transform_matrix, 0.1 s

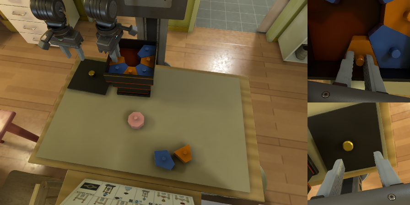R 413 -278 154, 0 0 -100, -11 -99 0, 50. L 426 -99 182, -2 1 -100, 98 -22 -2, 18. Base. Camera 884 85 696, -46 -3 -89, -8 100 1
right matrix: 0.994 -0.113 0.001 0.413 -0.113 -0.994 -0.002 -0.278 0.002 0.002 -1.000 0.154; gripper: 0.050
left matrix: 0.220 0.975 -0.019 0.426 0.976 -0.220 0.008 -0.099 0.003 -0.020 -1.000 0.182; gripper: 0.018
base: 0.000 0.000 0.000

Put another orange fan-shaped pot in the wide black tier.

right matrix: 0.994 -0.113 0.001 0.413 -0.113 -0.994 -0.002 -0.278 0.001 0.002 -1.000 0.154
left matrix: 0.220 0.975 -0.021 0.426 0.975 -0.220 0.008 -0.099 0.004 -0.022 -1.000 0.198
